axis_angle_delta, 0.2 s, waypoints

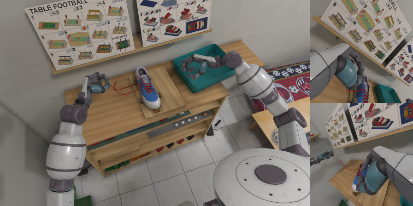R 772 -146 1024, -21 84 -50, 95 30 9, 10, tips 24 36 133, 26 78 135, 8 54 93. L 843 257 1072, 25 -93 -29, -97 -26 2, 0, tips 26 -49 133, 30 -64 136, 9 -56 78. Base. Camera 176 271 1826, 51 -20 -84, -37 -93 0

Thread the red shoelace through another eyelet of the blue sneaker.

right position: -0.3 -0.1 0.7; rotation: 0.88 0.43 0.19 5.2; gripper: 1.0; thumb: 0.0 -0.1 0.0; index: 0.0 0.0 -0.1; middle: 0.1 0.0 0.0
left position: -1.7 -3.5 3.9; rotation: -0.66 -0.15 -0.74 10.8; thumb: 0.0 -0.9 -0.5; index: 0.0 0.9 -0.6; middle: 0.0 0.0 0.0
base: 0.0 0.0 0.0
